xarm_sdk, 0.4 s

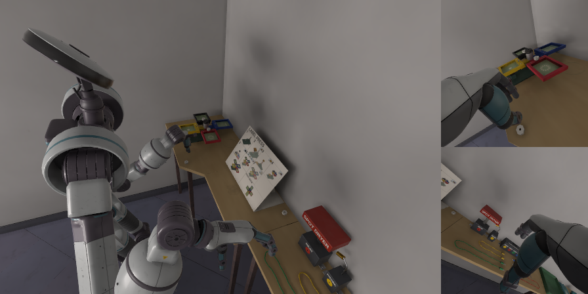R 396 -574 386, 27 -26 -93, 95 -11 30, 119, tips 21 -14 152, 30 130 154, 6 130 155. L 440 288 117, 22 5 -97, -15 -99 -9, 35, tips 21 -30 153, 34 -86 154, 9 -86 154. Base. Camera 200 -827 1019, 30 72 -62, 93 -36 3
right.set_servo_cartesian([395.6, -574.2, 385.7, 162.0, 12.6, 79.6])
right.set_gripper_position(850)
right.move_thumb(21.3, -13.6, 151.9)
right.move_index(29.9, 129.6, 153.6)
right.move_middle(5.7, 130.3, 154.5)
left.set_servo_cartesian([440.0, 288.1, 117.2, -174.9, -12.3, -9.7])
left.set_gripper_position(252)
left.move_thumb(21.5, -30.3, 152.6)
left.move_index(33.8, -85.8, 154.4)
left.move_middle(8.8, -86.0, 154.3)
base.move(0.0, 0.0, 0.0)

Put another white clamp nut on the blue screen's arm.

right.set_servo_cartesian([395.6, -573.8, 385.8, 162.0, 12.6, 79.6])
right.move_thumb(21.2, -13.5, 151.9)
right.move_index(30.0, 129.5, 153.6)
right.move_middle(5.7, 130.2, 154.5)
left.set_servo_cartesian([414.1, 268.3, 81.9, -178.2, -11.7, -1.2])
left.move_thumb(21.6, -30.8, 152.6)
left.move_index(33.7, -85.4, 154.4)
left.move_middle(8.8, -85.5, 154.2)
base.move(-0.1, 0.0, 0.0)
